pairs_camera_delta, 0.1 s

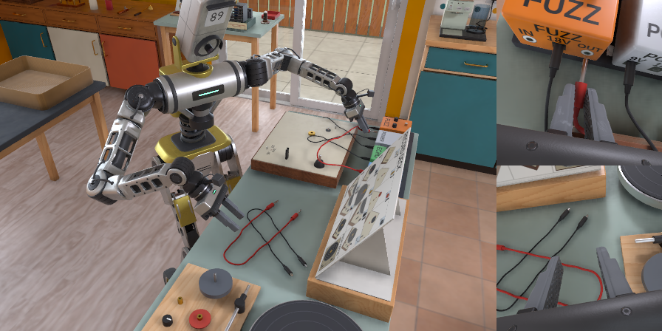R -31 153 1152, 71 66 25, -25 56 -79, 41. L 500 -156 1773, 52 80 30, -38 53 -76, 13. Base. Camera 948, -1 -82 -58

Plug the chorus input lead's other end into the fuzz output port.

R: position x=+0 y=+0 z=+0 | L: position x=-1 y=+1 z=+1 rotation rx=+0.1 ry=-0.1 rz=+0.2 grip=-13 | base forward=+0 left=+0 turn_left=+0.0
